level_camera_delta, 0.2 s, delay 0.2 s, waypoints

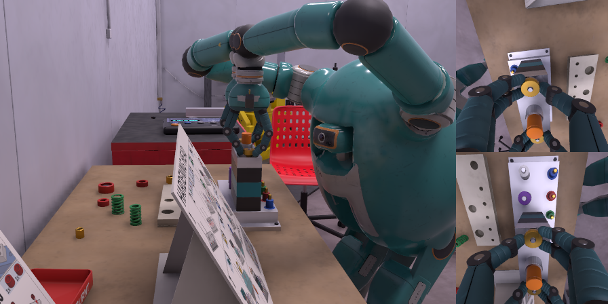R 40 230 1146, 0 100 1, 99 0 11, 17, tips 0 -18 144, 12 17 146, -12 16 146. L 48 231 1036, 0 100 0, -100 0 8, 18, tips 0 18 145, 12 -18 146, -12 -18 146. Base. Camera 414, 0 22 97, 100 -1 0

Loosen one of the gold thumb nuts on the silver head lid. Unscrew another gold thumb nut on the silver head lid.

R500498500500404500485t500506498i500495498m500495498 L501499502500403500485t500495498i500504499m500504499 B500500500
